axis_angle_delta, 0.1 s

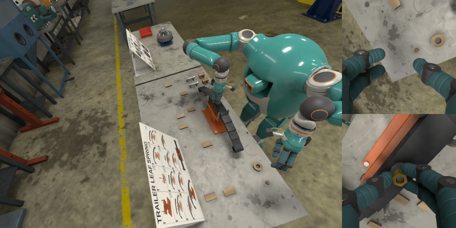R 355 -43 185, 1 0 -100, 83 56 0, 11, tips 0 -16 146, 12 11 148, -12 13 147. L 387 372 254, 28 13 -95, -64 -71 -28, 35, tips 0 27 146, 12 -25 147, -12 -25 147. Base. Camera 748 468 864, -13 -63 -77, -91 38 -17

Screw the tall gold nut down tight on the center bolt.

right position: 0.0 0.0 0.0; rotation: 0.00 0.00 -1.00 25.7; gripper: 0.0; thumb: 0.0 0.3 -0.1; index: 0.0 -0.5 -0.1; middle: 0.0 -0.1 -0.1
left position: 0.0 0.0 0.0; gripper: 3.5; thumb: 0.0 -0.1 0.0; index: 0.0 0.1 0.0; middle: 0.0 0.0 0.0
base: 0.0 0.0 0.0
